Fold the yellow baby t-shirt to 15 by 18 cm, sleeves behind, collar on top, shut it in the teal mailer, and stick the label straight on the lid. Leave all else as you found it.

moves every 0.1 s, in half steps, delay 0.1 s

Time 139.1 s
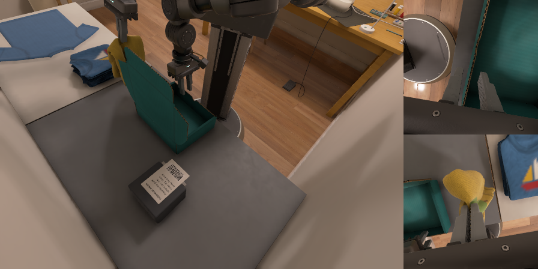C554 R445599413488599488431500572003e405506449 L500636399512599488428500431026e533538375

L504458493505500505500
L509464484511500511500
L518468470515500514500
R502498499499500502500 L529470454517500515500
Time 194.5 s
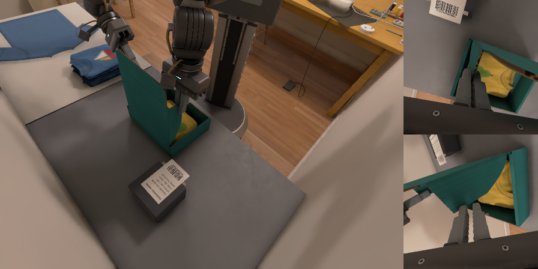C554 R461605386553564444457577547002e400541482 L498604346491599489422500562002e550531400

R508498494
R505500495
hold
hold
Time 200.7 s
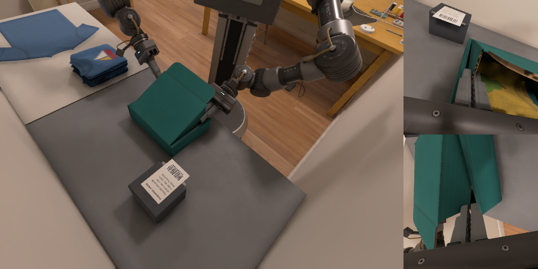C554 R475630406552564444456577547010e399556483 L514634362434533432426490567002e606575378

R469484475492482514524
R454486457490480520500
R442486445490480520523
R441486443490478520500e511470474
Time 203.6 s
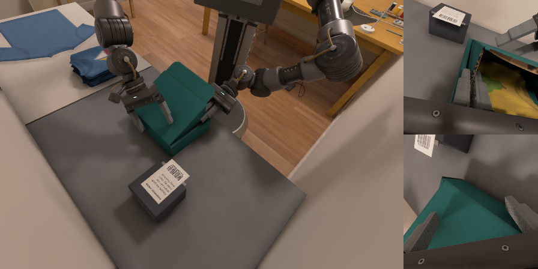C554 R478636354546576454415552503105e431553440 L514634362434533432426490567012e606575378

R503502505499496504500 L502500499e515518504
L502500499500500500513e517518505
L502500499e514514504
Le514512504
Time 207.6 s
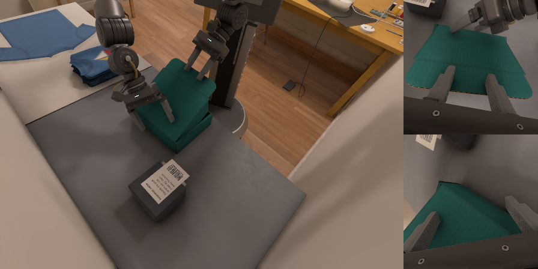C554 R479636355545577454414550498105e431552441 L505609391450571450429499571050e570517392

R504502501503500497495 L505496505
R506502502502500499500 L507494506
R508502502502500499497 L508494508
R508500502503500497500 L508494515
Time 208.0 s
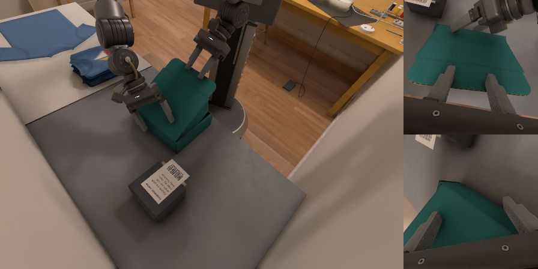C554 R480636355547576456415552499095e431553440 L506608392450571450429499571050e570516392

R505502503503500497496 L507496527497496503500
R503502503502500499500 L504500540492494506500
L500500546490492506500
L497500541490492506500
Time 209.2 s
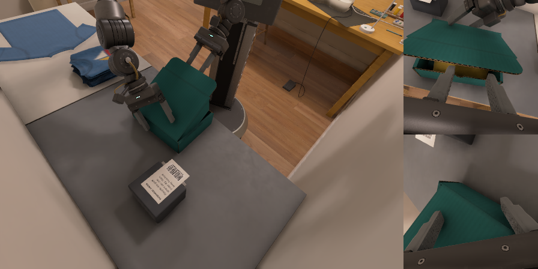C554 R481636356548576457416554500091e432553440 L506612402449564442425501566050e547516409

L501500498
hold
hold
L499496502
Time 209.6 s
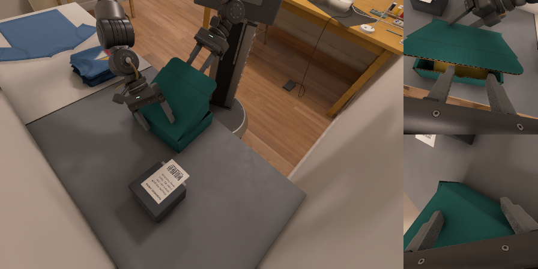C554 R481636356548576457416554500091e432553440 L506612402449564442425500566050e547516408

L500492500
L500490500
L500488500
L498488499500498500500
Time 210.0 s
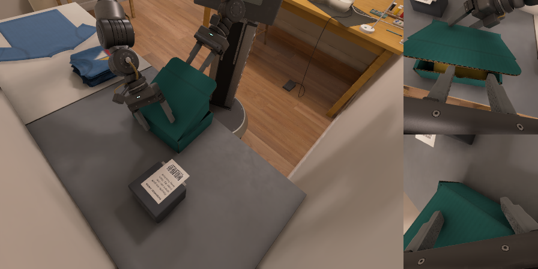C554 R481636356548576457416554500091e432553440 L506610402449564443425500566050e548515408

L494486498
L490488497502496501500
L491492495502496501500e503488505
L493498496e501492502
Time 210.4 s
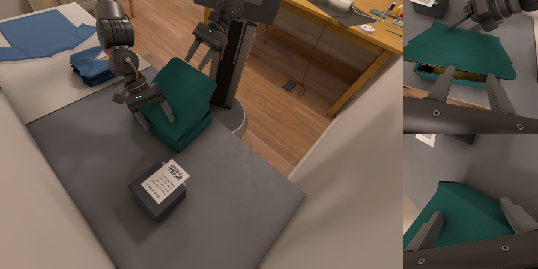C554 R481636356548576457416554500091e432553440 L505608401451565442424500565050e549513409

L495500497e501502498
L497504495
L499506496
L501508498
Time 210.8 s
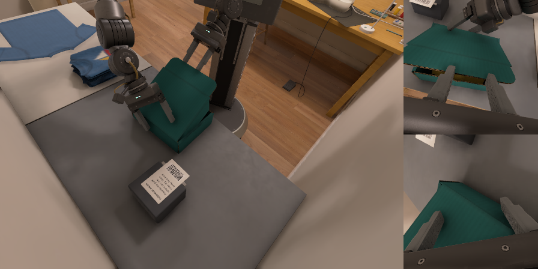C554 R481636356548576457416554500091e432553440 L504608401451565442423500564050e549512409

L499508498
L499510498
L500512500
L500512500
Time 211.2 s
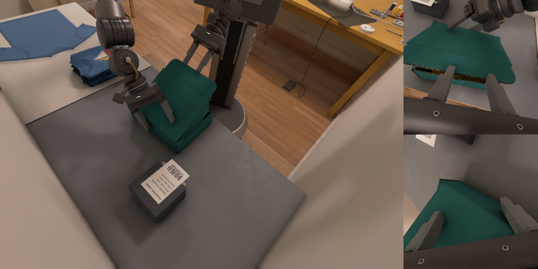C554 R481636356548576457416554500091e432553440 L504610401451565441423500564050e549514408

L498512499
L500516500
L501520502
L501524502
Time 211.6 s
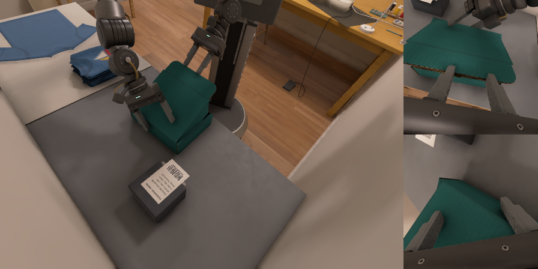C554 R480636356548576457415553500091e432553440 L504612401451565441423500564050e547516409

L501526502
L501522502
L500516500
hold
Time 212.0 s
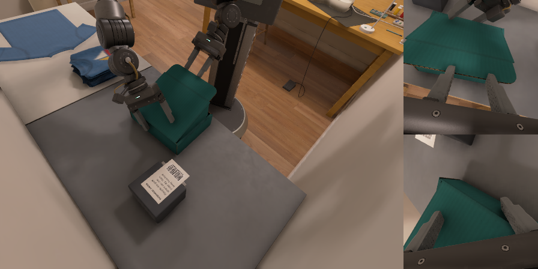C554 R480636355548576457415553500091e432553440 L505617402451565442423500564050e544520410

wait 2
L497504497
L497506497
L497510497
L497512495
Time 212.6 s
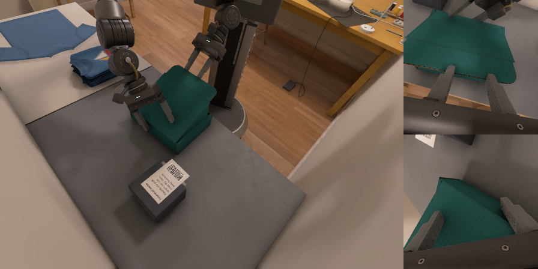C554 R480636355548576457415553500092e432553440 L505617402451565442423500564050e543521410

L497514495
L497516495
L495518495
L495518495
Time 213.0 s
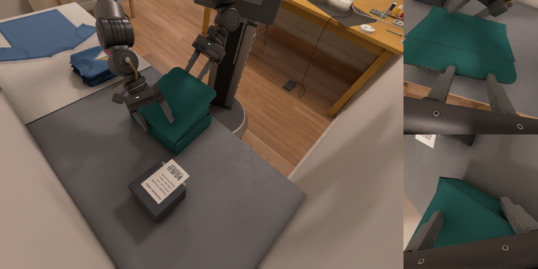C554 R480636355548576457415553500092e432553440 L505620402451565442423500564050e542523410

L493518494
L494518492
L492518490
L491520487e507528481
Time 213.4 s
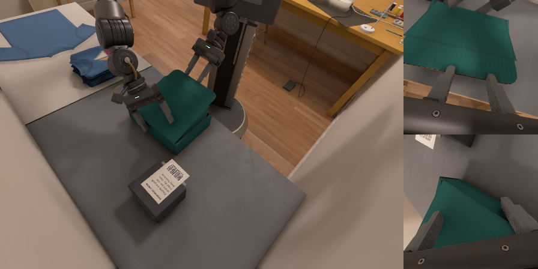C554 R479636355548576457415553499092e432553440 L506623403451565442423500564050e541526409

L489520487e514534473
L488518484499500502500e518534470
L486516482500500500500e520528472
L485516479e516522477
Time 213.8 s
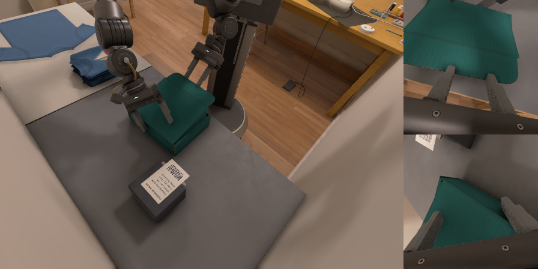C554 R479636354547576456415552499093e432553440 L505627402452566443424500564050e543532406

L483516477
L483516477499500502500
L488514484
L490510489500500500500e518520480
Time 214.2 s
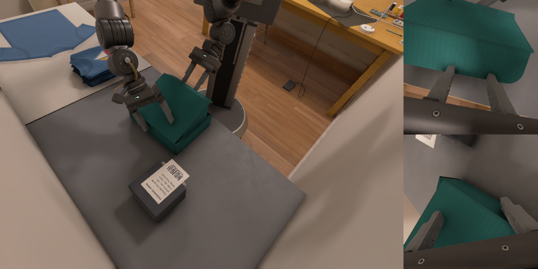C554 R480636355548576457415553499092e432553440 L503630400452567443424500565050e546535401

hold
hold
hold
L497502495505500497500e519504484
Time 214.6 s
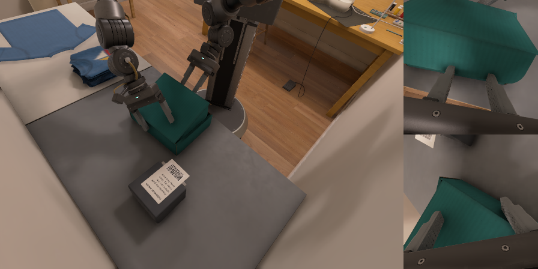C554 R480636355548577457415553500092e432553440 L502632398452567443424500564050e548538399

L496504493510500494500e535510470
L492506490510500492500e542514466
L492506490511502490500e537514471
L490506489511502490500e533508476
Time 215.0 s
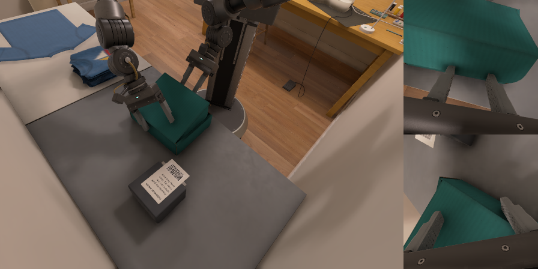C554 R480636355548577457415553500092e432553440 L501632398455572447424500564050e553539395

L490504489513500491500
L492504490513500491500
L492502490513500491500
L492502490511500490500
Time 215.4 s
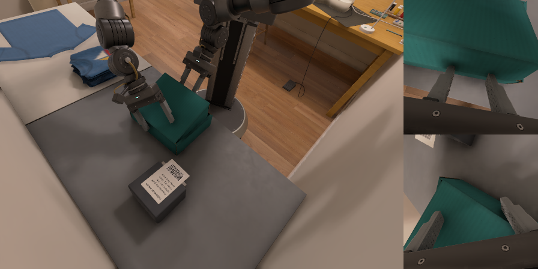C554 R480636355548577457415553500092e432553440 L500634396461580454424500565050e559540391

L492500492510500492500
L492500492510500494500
L492498492508500494500
L494498492508500494500
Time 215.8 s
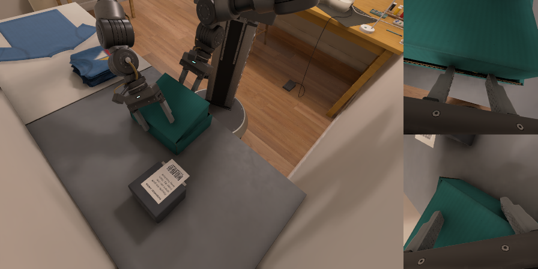C554 R480636355548577457415553500092e432553440 L499634395466585460424500565050e561540390

L497500495508500494500
hold
hold
L499498498
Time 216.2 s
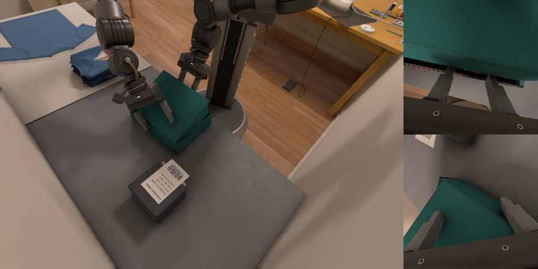C554 R480636355548576457415553500091e432553440 L498634394470589465424500565050e561539389

hold
R502500501500500500503
R504500501 L498500499503500497500
R504500501502500501505 L500500500508500494500
R504500501 L500498500510502494500
R504498501501500498503 L501498498510502494500
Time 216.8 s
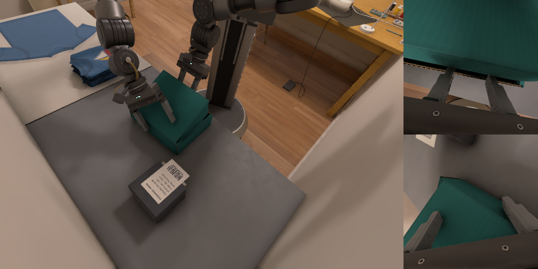C554 R481636355548577457415553500097e432553440 L498634394472590467424500565050e561539389

R506498500 L499498498508500492500
R506498502500500500503 L498498499508500492500
R506496502 L498498499508500492500
R506496502500498500500 L498496499510500492500
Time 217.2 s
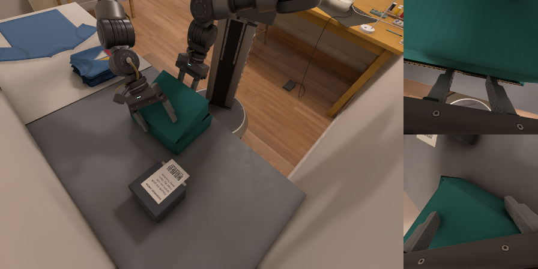C554 R481636355548576457416553500103e432553440 L498634394477594473424500565050e561539389

R508496502 L499496498510500494500
R508496502499498502505 L499498498508500494500
R506496502498498501500 L500498500508500492500
L499498502508500492500
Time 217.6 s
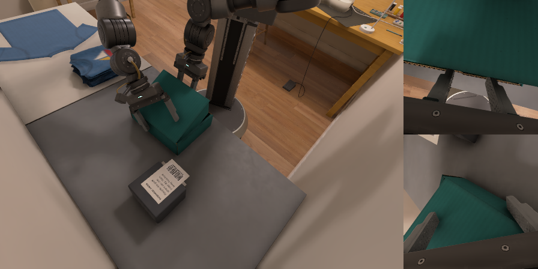C554 R482636356548577458415553499109e432552440 L498634394483596480424500565050e561539390

L498498499510502494500
L498498499510502494500
R502500501499500502500 L500498500505500495500
R502500501497500503500 L500500500
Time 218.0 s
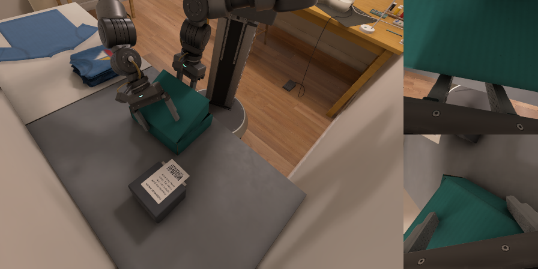C554 R482636356549576457415553498109e432552440 L498633394488598487424499565050e560539390

R501500502495500505500
R501502502495500505500
R501504502494500507500
R501506502494500507500
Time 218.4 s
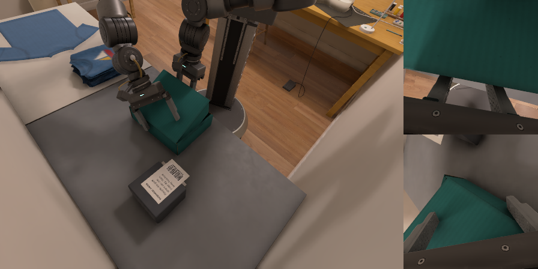C554 R483635356547576455414551496109e431552440 L498634394489599487424500565050e559539391

R499508502494498507500 L500498500
R499508502495498509500
R501510502495500509500
R503512505495500511500
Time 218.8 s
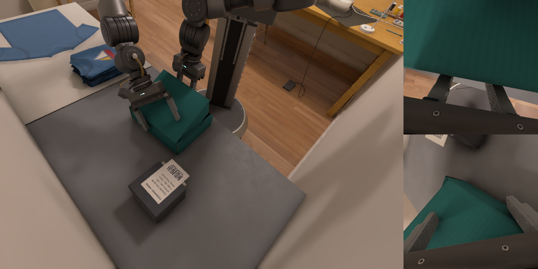C554 R482635356544575451412548494109e430551441 L499634394489599488424500565050e559539391

R501514504495498509500
R501516504495496509500
R501516504497498510500
R500516506497498510500
